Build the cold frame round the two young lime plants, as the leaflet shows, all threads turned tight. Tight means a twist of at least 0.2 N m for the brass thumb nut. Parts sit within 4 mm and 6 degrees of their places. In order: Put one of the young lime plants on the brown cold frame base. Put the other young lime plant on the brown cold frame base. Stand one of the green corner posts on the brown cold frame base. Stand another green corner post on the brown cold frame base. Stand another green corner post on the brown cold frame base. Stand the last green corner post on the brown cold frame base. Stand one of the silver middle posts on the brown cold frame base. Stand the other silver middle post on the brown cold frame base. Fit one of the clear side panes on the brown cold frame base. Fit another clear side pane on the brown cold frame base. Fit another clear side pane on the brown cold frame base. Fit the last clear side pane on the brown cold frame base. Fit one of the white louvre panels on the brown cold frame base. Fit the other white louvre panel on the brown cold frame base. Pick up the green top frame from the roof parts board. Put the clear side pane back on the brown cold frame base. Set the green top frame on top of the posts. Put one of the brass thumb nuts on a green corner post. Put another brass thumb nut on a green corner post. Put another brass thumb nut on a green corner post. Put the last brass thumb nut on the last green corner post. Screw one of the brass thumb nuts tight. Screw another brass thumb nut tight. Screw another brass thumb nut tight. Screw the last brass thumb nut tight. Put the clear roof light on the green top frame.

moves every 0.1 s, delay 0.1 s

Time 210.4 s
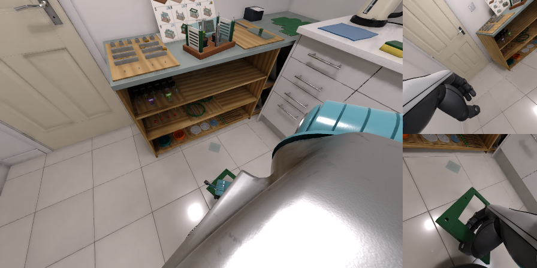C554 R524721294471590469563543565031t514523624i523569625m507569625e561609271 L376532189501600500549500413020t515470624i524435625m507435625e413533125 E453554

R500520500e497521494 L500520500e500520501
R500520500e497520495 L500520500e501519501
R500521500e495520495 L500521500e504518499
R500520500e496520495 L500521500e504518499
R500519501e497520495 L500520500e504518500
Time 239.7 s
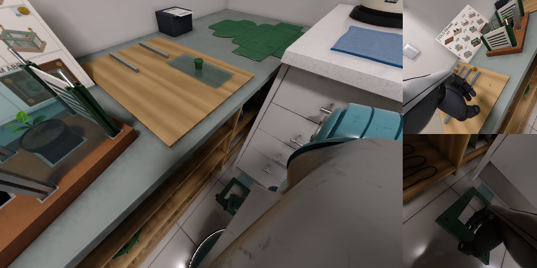C554 R538732281471590468561543566031t516523625i524568625m507569625e554610263 L390527175500600500549500413020t515470624i524435625m507435625e436523111 E453554

R501500502
hold
R501500501
R501499501
R501499501
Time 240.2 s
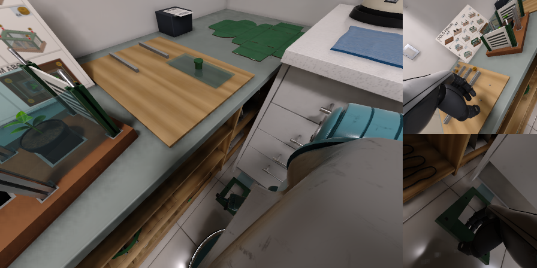C554 R539732281471590468561543566031t516523625i524568625m507569625e554610263 L390527175500600500549500413020t515470624i524435625m507435625e436523111 E453554

R501500501
R501500501
R501499502
R502499501
hold
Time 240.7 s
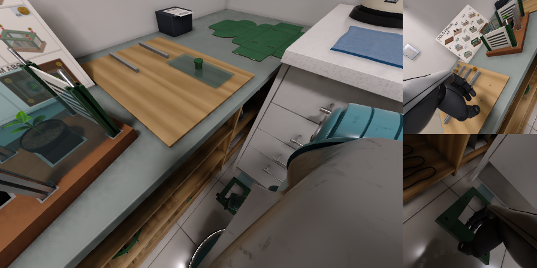C554 R539732282471590468561543566031t516523625i524568625m507569625e555610263 L390527175500600500549500413020t515470624i524435625m507435625e436523111 E453554

R501500501
R501500502
hold
R501499501
R501499501
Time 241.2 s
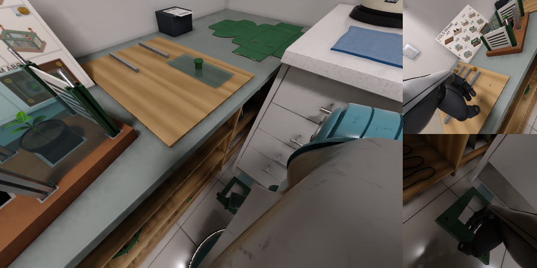C554 R540732282471590468561543566031t516523625i524568625m507569625e555610264 L390527175500600500549500413020t515470624i524435625m507435625e436523111 E453554

R502500501
R501500502
hold
R501499501
R501499501
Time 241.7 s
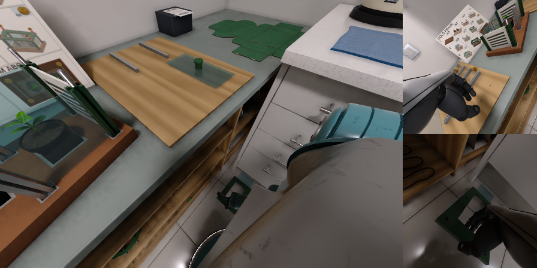C554 R540732283471590468561543566031t516523625i524568625m507569625e555610264 L390527175500600500549500413020t515470624i524435625m507435625e436523111 E453554

R502500501
R501500502
R501500502
hold
hold
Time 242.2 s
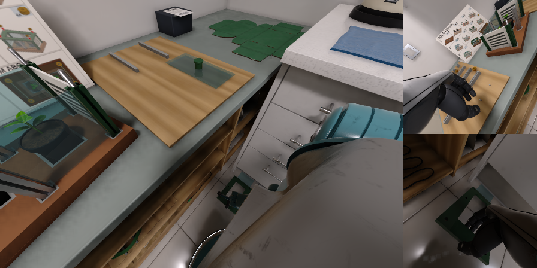C554 R541732284471590468561543566031t516523625i524568625m507569625e555610264 L390527175500600500549500413020t515470624i524435625m507435625e436523111 E453554

R501498500
R500495500
R499492501
R491493507
R485497513
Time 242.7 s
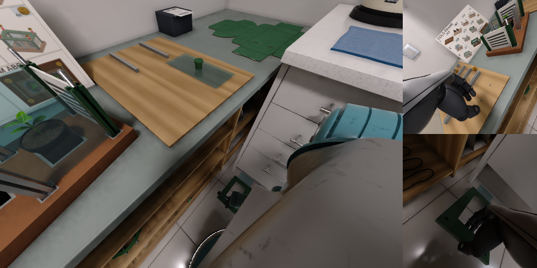C554 R541730284471590468561543566031t516523625i524568625m507569625e558609262 L390527175500600500549500413020t515470624i524435625m507435625e436523111 E453554

R481499517
R483500515
R489500509
Rt504535487m499484494
hold
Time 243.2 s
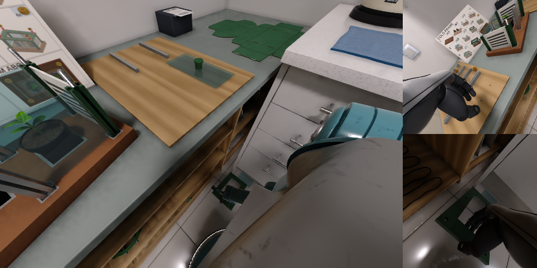C554 R533730290471590468561543566031t516523625i524568625m507569625e553610266 L390527175500600500549500413020t515470624i524435625m507435625e436523111 E453554

R500499501
hold
hold
hold
R501500501
hold
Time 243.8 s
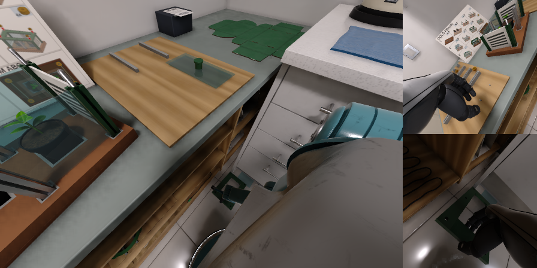C554 R533730290471590468561543566031t516523624i525569625m507569625e553610266 L390527175500600500549500413020t515470624i524435625m507435625e436523111 E453554

R501500502
R502499502
hold
R501500501
R501500501
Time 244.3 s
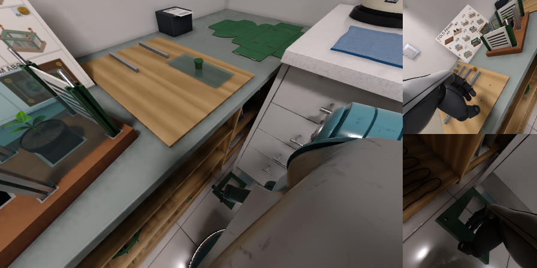C554 R534729291471590468561543566031t516523624i525569625m507569625e554610267 L390527175500600500549500413020t515470624i524435625m507435625e436523111 E453554

R501500502
R502499502
hold
R501500501
R501500502
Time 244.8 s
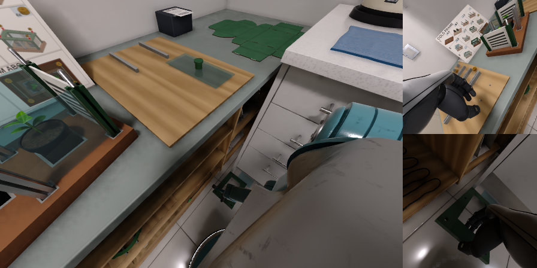C554 R534730292471590468561543566031t516523624i525569625m507569625e554610267 L390527175500600500549500413020t515470624i524435625m507435625e436523111 E453554

hold
R502499502
hold
R500500500
hold
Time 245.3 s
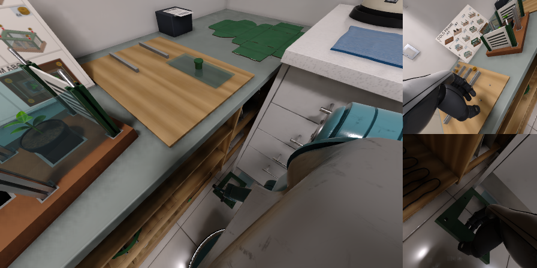C554 R535730292471590468561544566031t515523624i524569625m507569626e554610267 L390527175500600500549500413020t515470624i524435625m507435625e436524111 E453554

hold
hold
hold
hold
R499497499
R498494496
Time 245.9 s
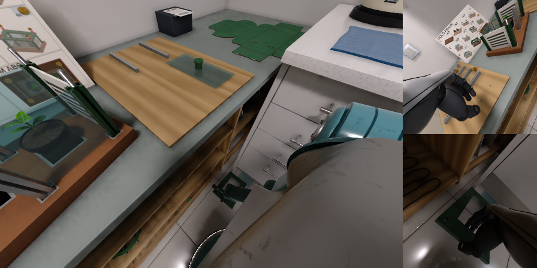C554 R534730292471590468561543566031t516523624i525569625m507569626e554610268 L390527175500600500549500413020t515470624i524435625m507435625e436523111 E453554

R503492491
R510492487
R521495483m498482493
R530499479
R536500479
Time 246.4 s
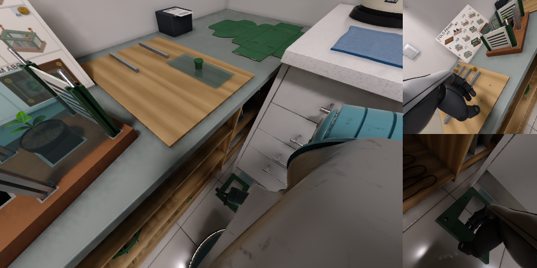C554 R540727286471590468561543566031t516524624i525569625m507569626e561609260 L390527175500600500549500413020t515470624i524435625m507435625e436523111 E453554

R538500480
R540500483
R541500484
R543500486
R545500487
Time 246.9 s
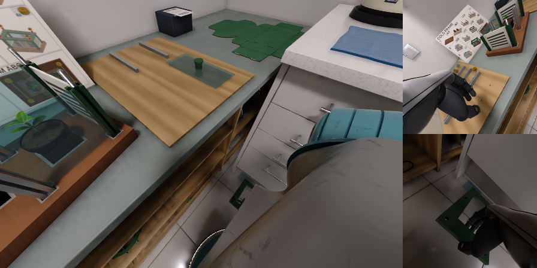C554 R560727276471590468561543566031t516523624i524569625m506569626e571605255 L390527175500600500549500413020t515470624i524435625m507435625e436523111 E453554

R545500489
R542500489
R526500493
hold
hold
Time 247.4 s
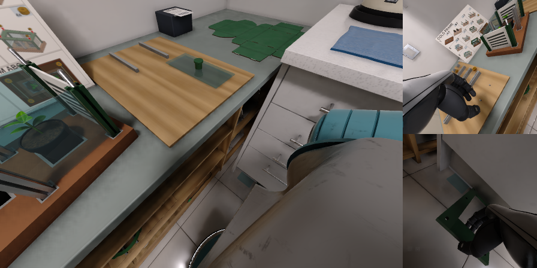C554 R579727271470590468561543566031t516523624i524569625m506569626e577603255 L390527175500600500549500413020t515470624i524435625m507435625e436523111 E453554

hold
R497502503499500498500
R496505507
R496508508499500498500
R497508504
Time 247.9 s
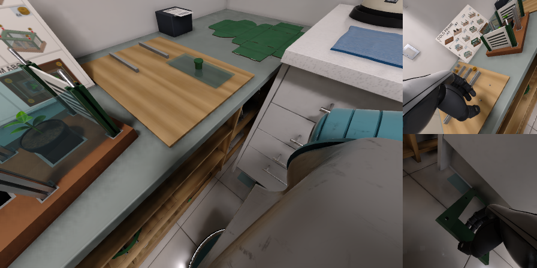C554 R578729272472590467562543566031t516523624i524569625m506569626e575604257 L390527175500600500549500413020t515470624i524435625m507435625e436523111 E453554

R496506503
R497504502
R497502503
R497500503
R496500503
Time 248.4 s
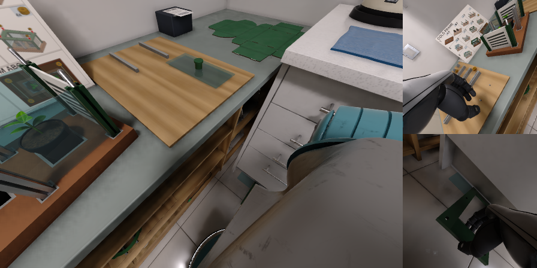C554 R576731274473590466562543565031t516523624i524569625m506569626e569607262 L390527175500600500549500413020t515470624i524435625m507435625e436523111 E453554

R494500503
R491499503
R491499503
R492500502
R492500502
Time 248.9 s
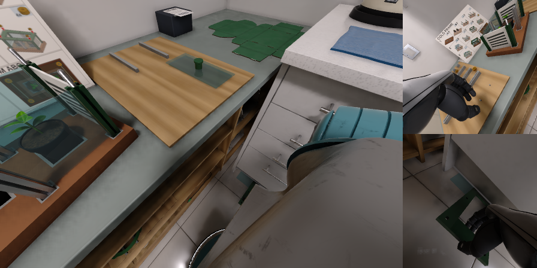C554 R573731275473590466562543565031t517523624i524569625m506569626e569607262 L390527175500600500549500413020t515470624i524435625m507435625e436523111 E453554

R492499503
R492499503t502534488
R492500502
R491500502
R491500503
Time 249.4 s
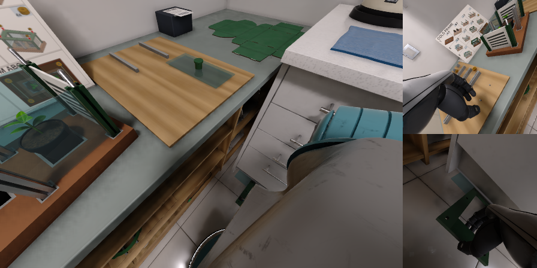C554 R568731276473590466562543565031t516523624i524569625m506569626e568607261 L390527175500600500549500413020t515470624i524435625m507435625e436523111 E453554

R492499503
R492499503
R492500503e501500503
R491500503e500500504
R493499503e499500501
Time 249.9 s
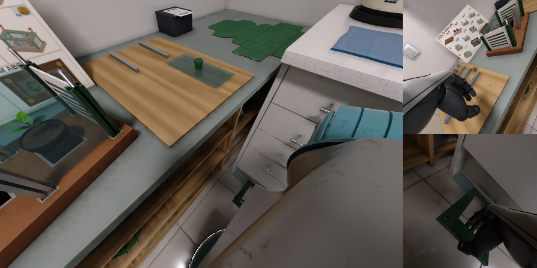C554 R564731278473590466562543565031t516523624i524569625m506569626e567607261 L390527175500600500549500413020t515470624i524435625m507435625e436523111 E453554

R494499501e498500499
Re499501499
R500500500
hold
Rt501534488
R499500500
R496500500
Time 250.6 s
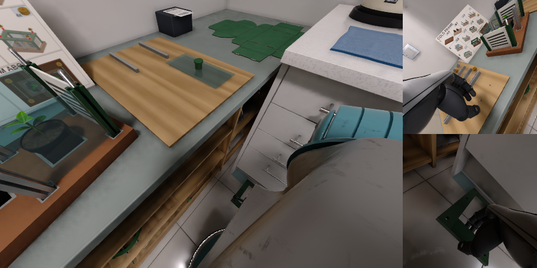C554 R562731278473590466562543565031t516523624i524569625m506569626e566608262 L390527176500600500549500413020t515470624i524435625m507435625e436524111 E453554

R493501499
R492500498
R492500498501501500500
R492499498
R492500498500501500500
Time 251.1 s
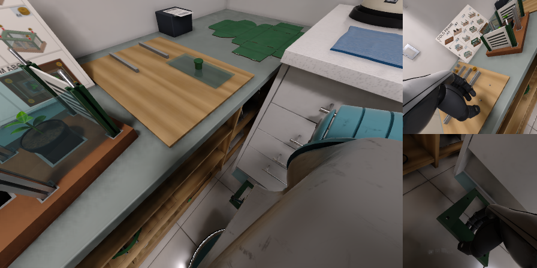C554 R559732278473590467563543565031t516523624i524569625m506569626e564608261 L390527176500600500549500413020t515470624i524435625m507435625e436524111 E453554

R492500498500501500500
R492499499
R492499499501501500500
R492500498
R491500498500501500500
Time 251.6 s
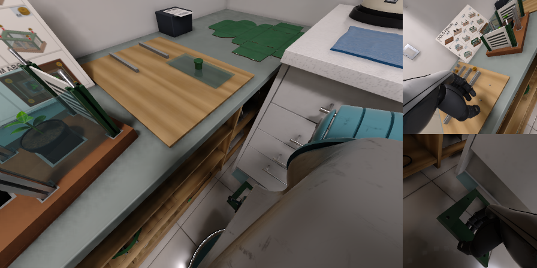C554 R555732277472590468565543563031t517523625i524569625m506568626e563608260 L390527176500600500549500413020t515470624i524435625m507435625e436524111 E453554

R492499499t499534487m500484493
R493499499
R494500497501500500500
R493500497501501500500
R493500497500501500500
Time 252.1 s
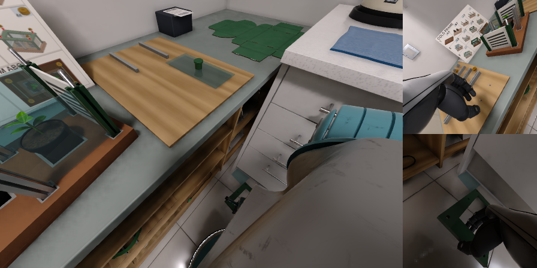C554 R551732275471590468566543562031t517523624i524569625m507568626e560608258 L390527176500600500549500413020t515470624i524435625m507435625e436524111 E453554

R494499499500501500500
R496499499
hold
hold
R500500500
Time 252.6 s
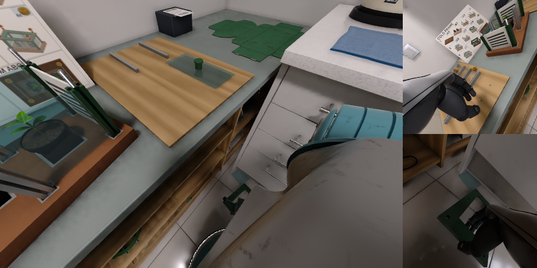C554 R548732274470590469567543560031t517523624i524569625m507568626e559609258 L390527176500600500549500413020t515470624i524435625m507435625e436524111 E453554

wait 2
R496500500501501500500
R491500500500502500500t498534487
R489500500500503500500
R489500500500503500500
R489500500501503500500
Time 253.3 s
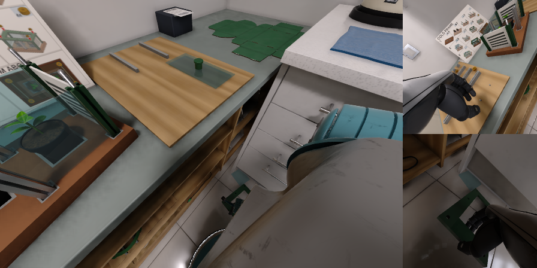C554 R545732274469590470570543557031t516523624i524569625m507568626e557609258 L390527176500600500549500413020t515470624i524435625m507435625e436524111 E453554

R489500501501503500500
R488500501500503500500e496501503
R488499502500503500500e497501504
R489499502501503500500e496501503
R488500501501502500500e494501503
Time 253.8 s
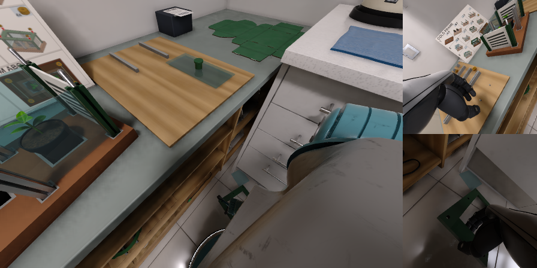C554 R539732275467590472574543552031t516523624i524569625m507568626e554609259 L390527176500600500549500413020t515470624i524435625m507435625e436523111 E453554

R488500501500502500500e494501504
R488499502500503500500t497534488e494501504
R489499502500503500500e494501504
R489500502500503500500e493501505
R488500503500503500500e493501505
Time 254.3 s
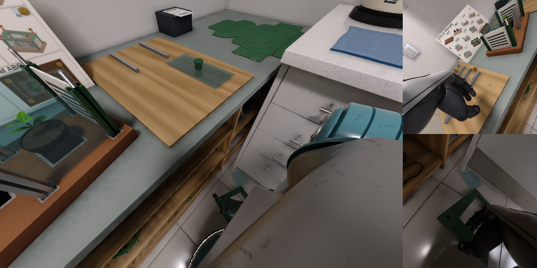C554 R533732276465590474577543547031t516523624i524569625m507568626e550610261 L390527176500600500549500413020t515470624i524435625m507435625e436524111 E453554

R489500503501502500500
R489500504501502500500
R488499504500503500500
R488499504500503500500
R489500504501503500500e492500509
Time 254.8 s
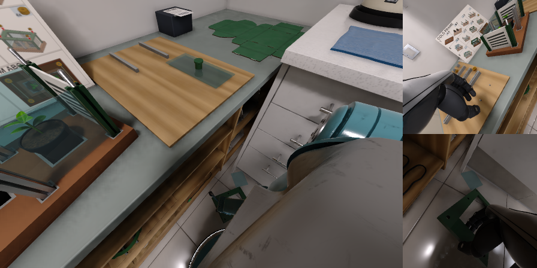C554 R527732277464590477580543542031t516523624i524569625m507568626e546610263 L390527175500600500549500413020t515470624i524435625m507435625e436523111 E453554

R490500504501502500500
R490500505500502500500
R488500504500503500500
R489499505501503500500
R494499503
